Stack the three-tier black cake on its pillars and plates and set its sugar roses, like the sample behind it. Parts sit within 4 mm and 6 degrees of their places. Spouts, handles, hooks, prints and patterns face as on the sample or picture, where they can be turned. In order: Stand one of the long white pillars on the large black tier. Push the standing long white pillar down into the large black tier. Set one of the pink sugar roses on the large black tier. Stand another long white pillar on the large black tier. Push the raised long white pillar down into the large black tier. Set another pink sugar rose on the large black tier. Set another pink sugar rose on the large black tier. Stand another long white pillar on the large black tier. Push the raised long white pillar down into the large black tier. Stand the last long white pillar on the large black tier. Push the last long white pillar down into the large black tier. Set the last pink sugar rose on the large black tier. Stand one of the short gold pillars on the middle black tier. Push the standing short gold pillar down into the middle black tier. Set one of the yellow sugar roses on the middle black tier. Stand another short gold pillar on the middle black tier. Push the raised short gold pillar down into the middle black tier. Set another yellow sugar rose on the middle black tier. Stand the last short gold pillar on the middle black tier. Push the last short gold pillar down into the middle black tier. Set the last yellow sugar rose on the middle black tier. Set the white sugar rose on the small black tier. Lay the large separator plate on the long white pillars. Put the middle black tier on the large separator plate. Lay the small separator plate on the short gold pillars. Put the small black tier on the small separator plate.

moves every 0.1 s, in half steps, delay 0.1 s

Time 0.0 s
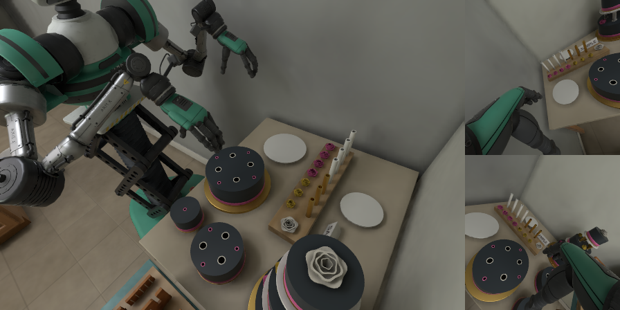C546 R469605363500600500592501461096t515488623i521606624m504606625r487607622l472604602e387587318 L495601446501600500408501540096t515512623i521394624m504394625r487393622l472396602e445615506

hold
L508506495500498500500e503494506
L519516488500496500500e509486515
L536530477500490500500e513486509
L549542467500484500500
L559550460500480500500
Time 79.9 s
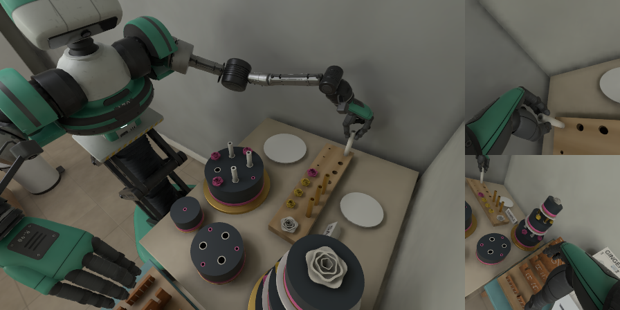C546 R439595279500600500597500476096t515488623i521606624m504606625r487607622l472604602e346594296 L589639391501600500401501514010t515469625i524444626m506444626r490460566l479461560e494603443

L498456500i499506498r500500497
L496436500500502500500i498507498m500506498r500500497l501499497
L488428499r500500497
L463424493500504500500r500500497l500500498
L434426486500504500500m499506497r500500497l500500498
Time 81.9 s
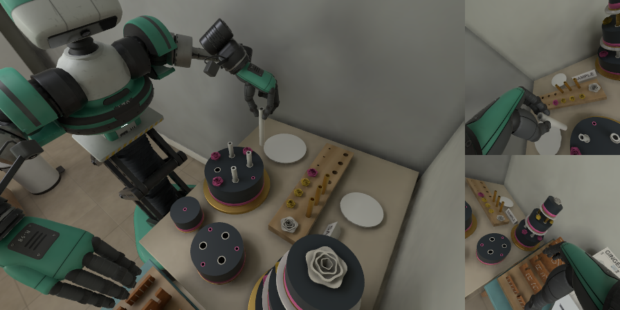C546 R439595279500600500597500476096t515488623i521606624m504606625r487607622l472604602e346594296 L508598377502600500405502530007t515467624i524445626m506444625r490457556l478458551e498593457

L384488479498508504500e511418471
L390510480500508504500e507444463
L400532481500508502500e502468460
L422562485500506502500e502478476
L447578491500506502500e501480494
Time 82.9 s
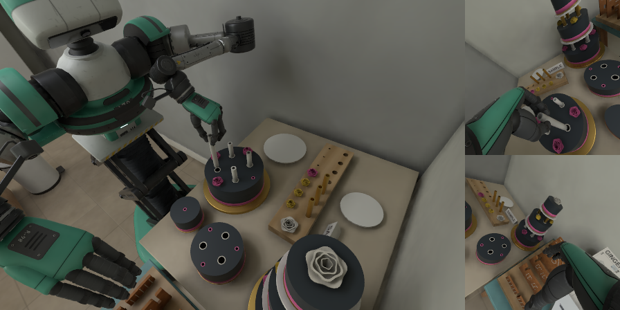C546 R439595279500600500597500476096t515488623i521606624m504606625r487607622l472604602e346594296 L473614371501600501408500539007t515467624i524445626m506444625r490457556l478458551e501572449

hold
hold
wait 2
L498510504496502498500
L499518506494502499500
L498516504496500498500
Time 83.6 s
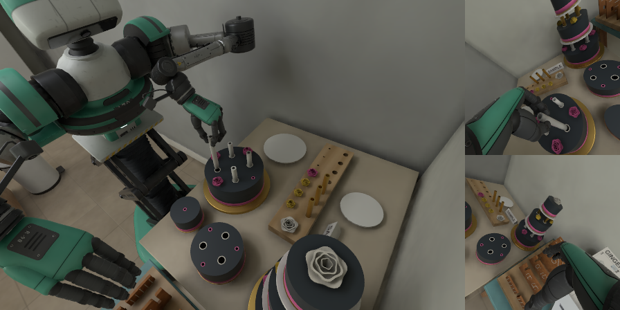C546 R439596279500600500597500476096t515488623i521606624m504606625r487607622l472604602e346594296 L473614371501600500408501539007t515467624i524445626m506444625r490457556l478458551e501572450

L498508502
L500506500
L500508500
L500510500
L500510500
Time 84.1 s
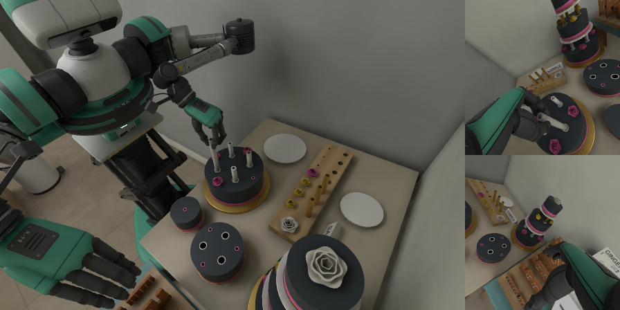C546 R439596279500600500597500476096t515488623i521606624m504606625r487607622l472604602e346594296 L473618372502600498408502539007t515467624i524445626m506444625r490457556l478458551e501574451

hold
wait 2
Lt500494499i499503499m500502499
L498502502t500501500i500501500m500501500
L498500502i500499500m500499500
L500494502t500501500i500498500m500498500
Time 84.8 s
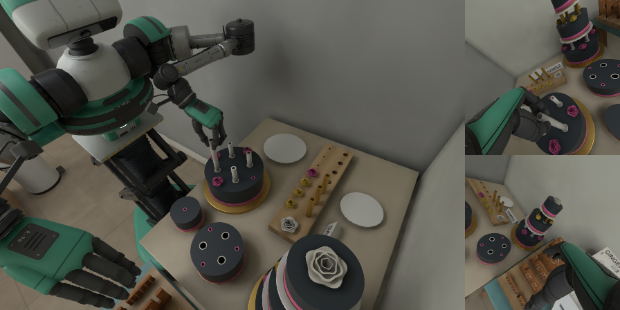C546 R439596279500600500597500476096t515488623i521606624m504606625r487607622l472604602e346594296 L473618372502600497408502539009t515468624i524444626m506444625r490457556l478458551e501574451

L500478500t500501500i500497500m500497500
L502462500t500502500i500497500m500497500
L504456498t500507500i500491500m500492500r500500503l500501502
L508462495t500505500r500501504l501503503
L517476490502502502500t500502500r500502507l500502505
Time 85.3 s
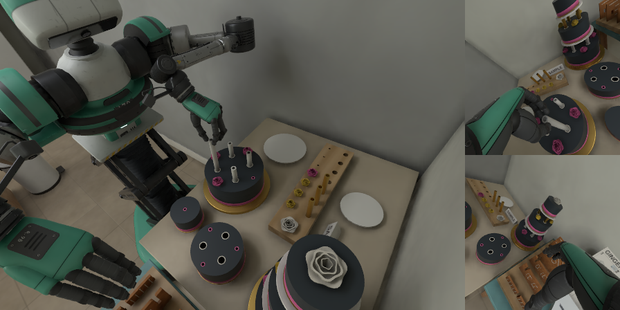C546 R439595279500600500597500476096t515488623i521606624m504606625r487607622l472604602e346594296 L473612372502600498408502539017t515471625i524440626m506439625r490457557l478459552e501572451

L525490490504502504500t500499500
L519498492r500500503l500500502
Lr500500502l501500502
Lr500500502
hold
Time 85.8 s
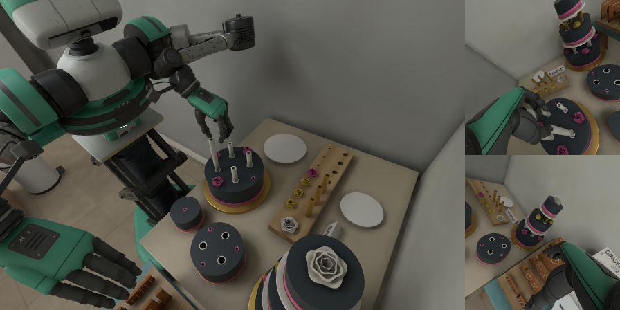C546 R439596279500600500597500476096t515488623i521606624m504606625r487607622l472604602e346594296 L477609370500600500408500540024t515473625i524433626m506434625r490459563l478461557e501571451

Lr500500502l500500502
Lr500501501
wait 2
L502510502e498496502
L502520504
L502528502
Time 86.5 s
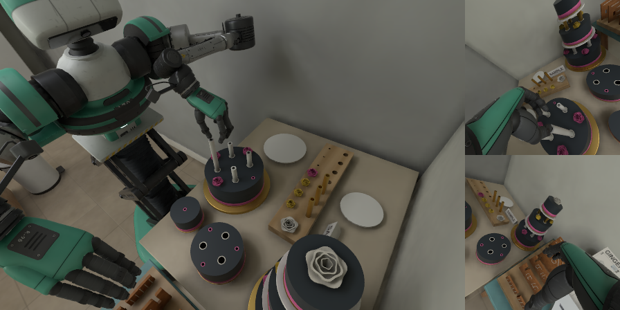C546 R439595279500600500597500476096t515488623i521606624m504606625r487607622l472604602e346594296 L477610370500600500408500540024t515473625i524433626m506434625r490460566l479461560e501571452

L498534500i500500499
L498546498
L498556498502500500500
L500562500
L500562502
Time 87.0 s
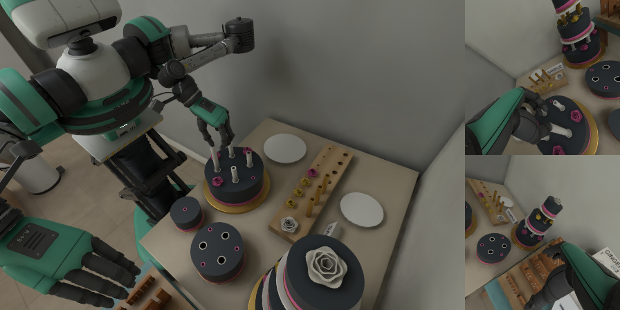C546 R438595279500600500597500476096t515488623i521606624m504606625r487607622l472604602e346594296 L477617370500600500408500540022t516471624i524433625m506434625r490460566l479461560e501574452

L500560504t499503501
L500556502
L500548502e500512500
L500538502t499503501
L500524502
